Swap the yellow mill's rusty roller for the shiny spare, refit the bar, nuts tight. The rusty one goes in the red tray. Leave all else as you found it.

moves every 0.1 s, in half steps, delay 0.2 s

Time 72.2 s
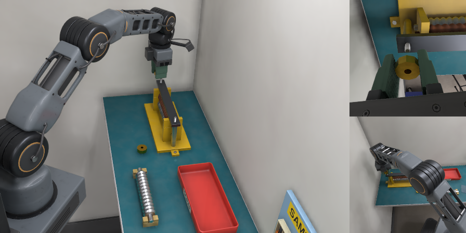C537 R496686556500600500527500404029e450621487

R450502491500608500500
R453510490500608500500
R457514491500608500500
R464522491500610500500
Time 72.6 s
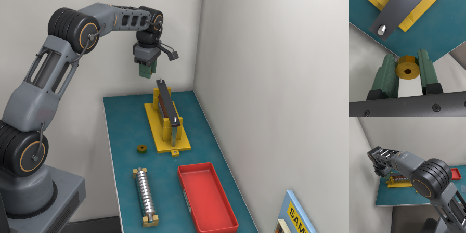C537 R486685553500600500451500413029e444614483

R469528492500608500500
R475540494502608501500
R479546495502608501500
R485556497500610500500
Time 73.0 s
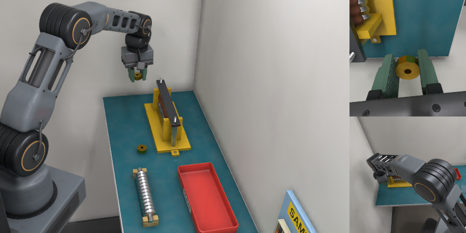C537 R478690552501600500404500473029e440612482

R491564499500610500500
R496574499500608500500
R498576499502606501500
R500572500500600500500
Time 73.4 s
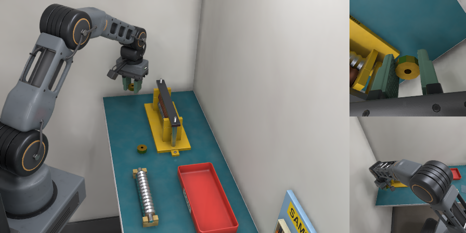C537 R474702551500600500413500549029e440614484

R501566498500590500500
R500550500501558498500
R500534500501526498500
R500516500500508500500
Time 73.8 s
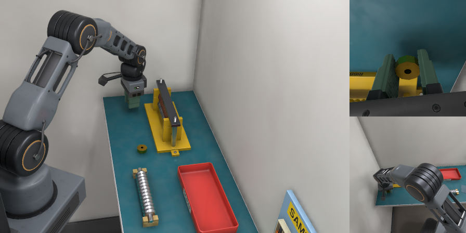C537 R474717551500600499466501594029e443620489

hold
hold
R501502498500500500515
hold
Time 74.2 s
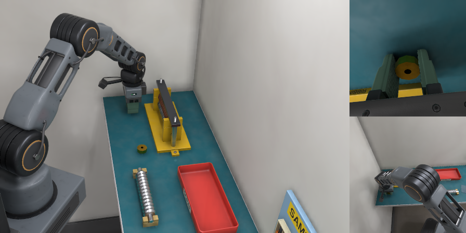C537 R474721551500600500478500598029e443622491

hold
hold
hold
hold
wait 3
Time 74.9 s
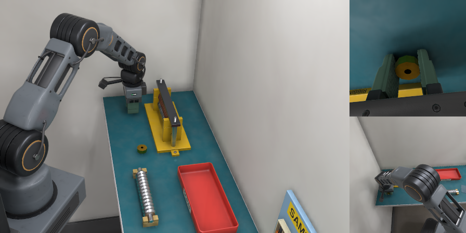C537 R474721551500600500478500598029e443622491

hold
hold
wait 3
R499478502504510501500
R499452502506522502500
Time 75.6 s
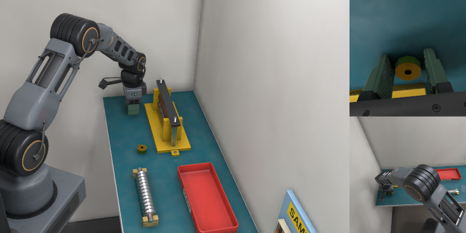C537 R474721551500600500478500598044e444622491

R499422502510534503500
R500404503514544505500
R503392500516550509500
R509390494516556512500
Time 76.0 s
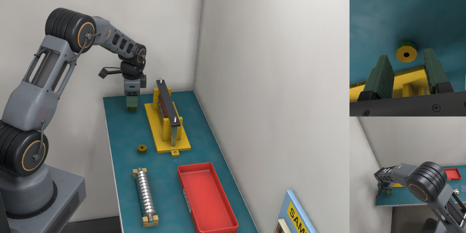C537 R474710551499600506496494600044e442617487

R524398480519564514500
R540410465522572518500
R558432448520574524500
R570454437520574527500
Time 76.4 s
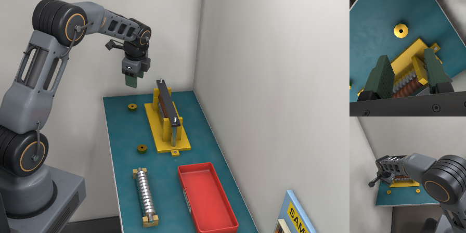C537 R477688549496598520539483590044e439606475

R576476429519568528500
R578490426516562529500
R577498427513558529500
R571502433513552527500
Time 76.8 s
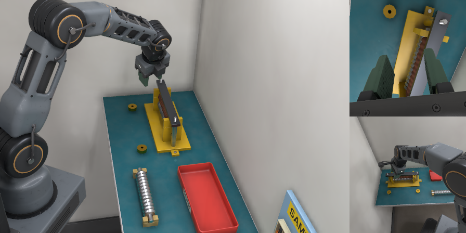C537 R492679535492592537582485556044e441600463

R555502448509538521500
R536502464507524515500
R516502485503512507500
hold
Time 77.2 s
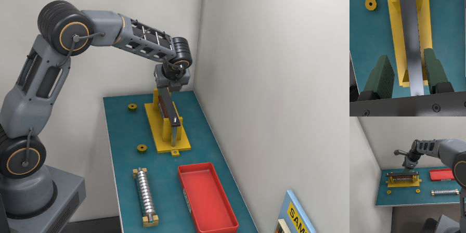C537 R505679523489587548597498525044e447600457

R500500500
R500500500500500500500
hold
R500502503
R500512507
